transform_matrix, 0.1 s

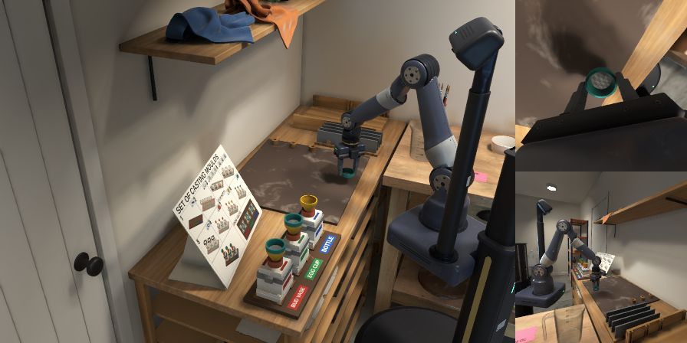R 465 70 66, 1 0 -100, -30 -95 0, 54. Base. Camera -743 1324 1050, 72 -49 -50, -57 -82 -1
matrix: 0.954 -0.298 0.009 0.465 -0.298 -0.954 0.001 0.070 0.009 -0.004 -1.000 0.066; gripper: 0.054
base: 0.000 0.000 0.000

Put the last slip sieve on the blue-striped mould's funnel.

matrix: 0.964 -0.265 0.009 0.450 -0.265 -0.964 0.001 0.099 0.008 -0.003 -1.000 0.109; gripper: 0.044
